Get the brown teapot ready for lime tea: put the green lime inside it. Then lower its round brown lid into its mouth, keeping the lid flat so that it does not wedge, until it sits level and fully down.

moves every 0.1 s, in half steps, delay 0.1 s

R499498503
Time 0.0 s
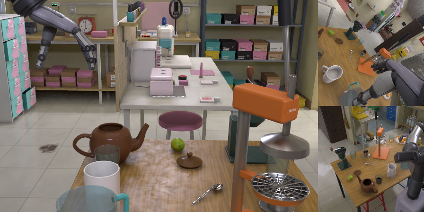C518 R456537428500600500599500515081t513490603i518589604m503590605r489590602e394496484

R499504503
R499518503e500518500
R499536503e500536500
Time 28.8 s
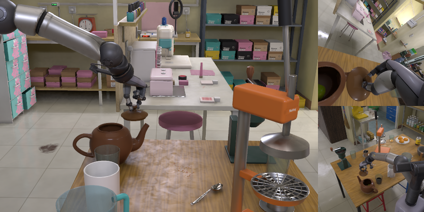C518 R477590524501600500568500574007t513526604i513553605m506538553r492536547e396517491

R400504516e434466482
R423502513498494501500e447478489
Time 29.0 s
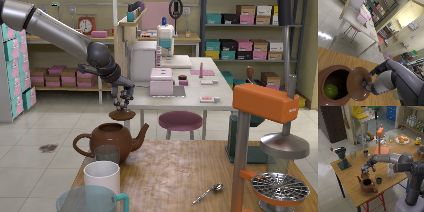C518 R468590525501600500566499575007t513526604i513553605m506538553r492536547e390514489

R453502509
hold
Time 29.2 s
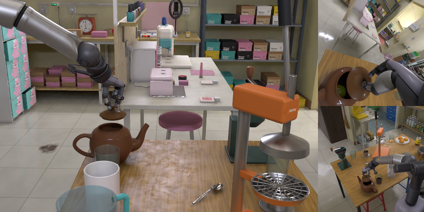C518 R463590526501600500565500576007t513526604i513553605m506538553r492536547e387512488

hold
R498498501
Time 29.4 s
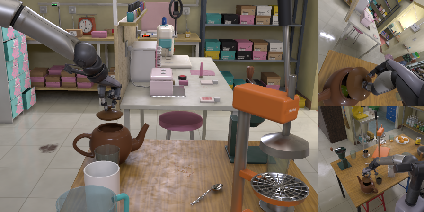C518 R462590526500600500565500576007t513526604i513553605m506538553r492536547e386512488

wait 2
R500510500
R503522501
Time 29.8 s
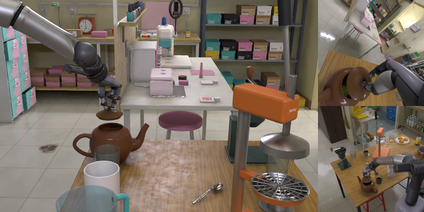C518 R462590526500600500565500576007t513526604i513553605m506538553r492536547e386512488

R503532501
R503532501
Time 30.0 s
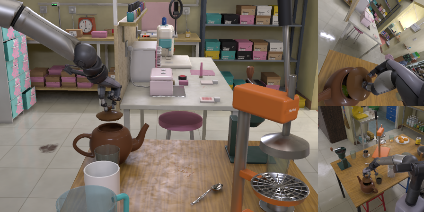C518 R462592526500600500565500576007t513526604i513553605m506538553r492536547e388513488

R499530503
R498526501
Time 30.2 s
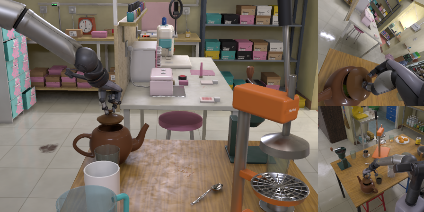C518 R463595526500600500565500576007t513526604i513553605m506538553r492536547e389513487

R498524501
R500522500
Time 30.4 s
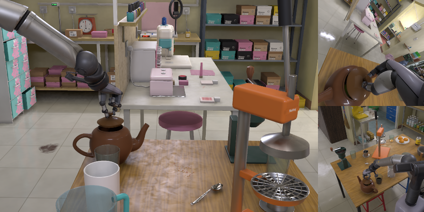C518 R463597526500600500565500576007t513526604i513553605m506538553r492536547e391513487

R500520500
R498518501
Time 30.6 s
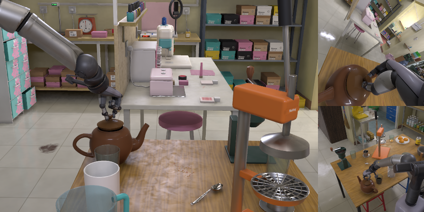C518 R463599526500600500565500576007t513526604i513553605m506538553r492536547e392514486

R498512501
hold
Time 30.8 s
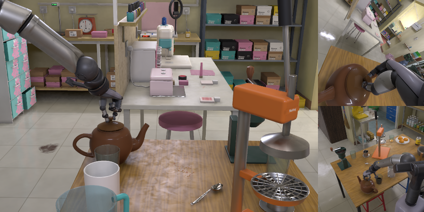C518 R463601526500600500565500576007t513526604i513553605m506538553r492536547e393514486

hold
Rt501506498i501494498
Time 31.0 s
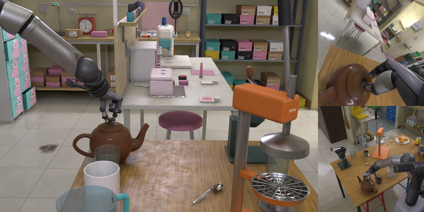C518 R463601526500600500565500576007t513526604i513553605m506538553r492536547e393514486

Rt500502500i500498500
R499498503t500499500i500501500
Rt500498500i500502500
Rt500497500i500503500
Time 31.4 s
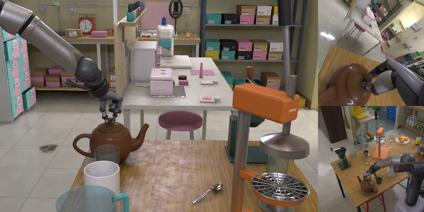C518 R463601526500600500565500576009t513525604i513555605m506538553r492536547e393514486

R500498500t500496500i500504500
R500486500t500488500i500512500m500499504r500499504
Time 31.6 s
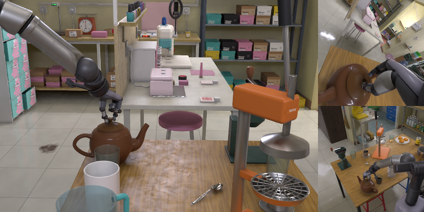C518 R463601526500600500565500576011t513523604i513556605m506538553r492536547e393514486

R499472498t500483500i500516500m500500505r500498505
R500448496t500485500i500514500m500500505r500498506e471488504
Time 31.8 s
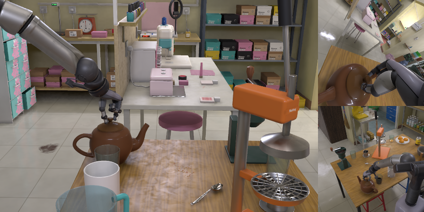C518 R463600526500600500565500576020t513517605i513563605m506537555r492535549e392514486

R500430487m500500505r500499504
R503416467m499499504r500500503
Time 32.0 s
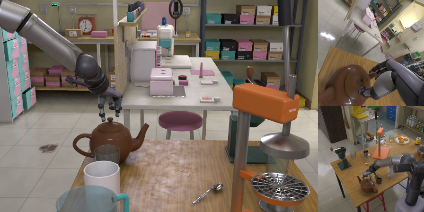C518 R463596525500600500565500576035t512507605i513572605m506537558r492534553e389513487

R501416450r500500502e464482469
R501428445m500500502e484482422
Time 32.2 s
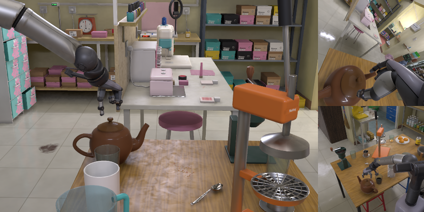C518 R463589523500600500565500576037t513505605i513573605m505536561r492534554e385511486

R502444452e503488393
R502466470e509496409
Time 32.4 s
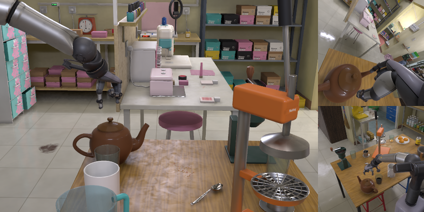C518 R463583518500600500565500576038t512505604i513573605m505536562r492534555e385510477

Re507500449
hold
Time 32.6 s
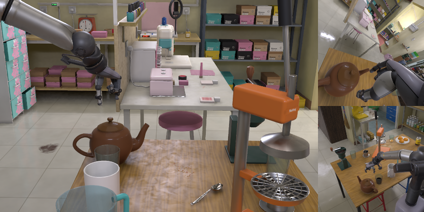C518 R463580515500600500565500576038t513505604i513573605m506537562r492534555e386510471

hold
hold
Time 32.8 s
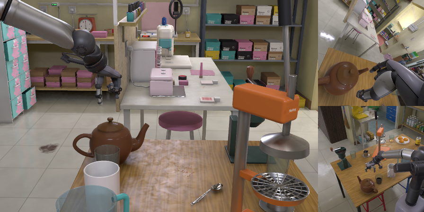C518 R463580515500600500565500576038t513505604i513573605m506537562r492534555e386510471

hold
hold
hold
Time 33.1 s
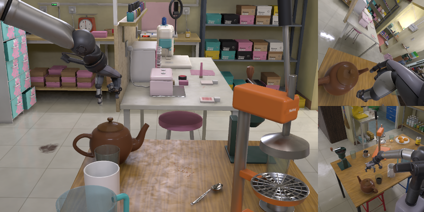C518 R463580515500600500565500576038t513505604i513573605m506537562r492534555e386510471

R499500503
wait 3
R501500502
hold
hold
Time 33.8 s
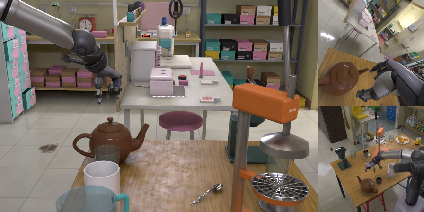C518 R464580515500600500565500576038t513505604i513573605m506537562r492534555e386510471

hold
R498500501
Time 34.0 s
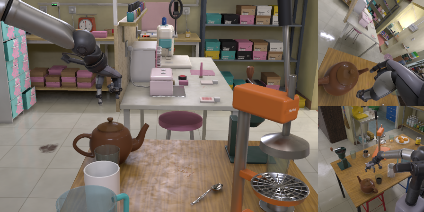C518 R464580515500600500565500576038t513505604i513573605m506537562r492534555e386510471

hold
hold
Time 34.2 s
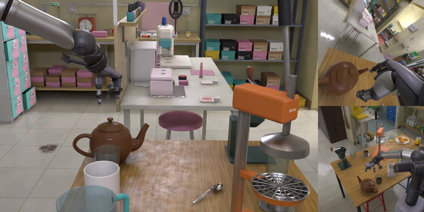C518 R464580515500600500565500576038t513505604i513573605m506537562r492534555e386510471

hold
hold
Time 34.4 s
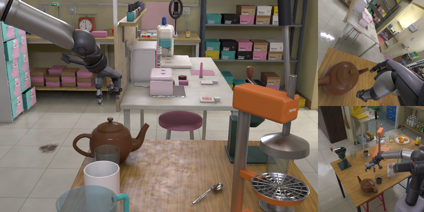C518 R464580515500600500565500576038t513505604i513573605m506537562r492534555e386510471

hold
hold
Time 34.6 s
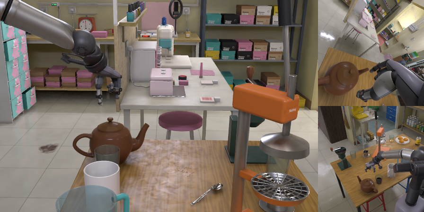C518 R463580515500600500565500576038t513505604i513573605m506537562r492534555e386510471

done
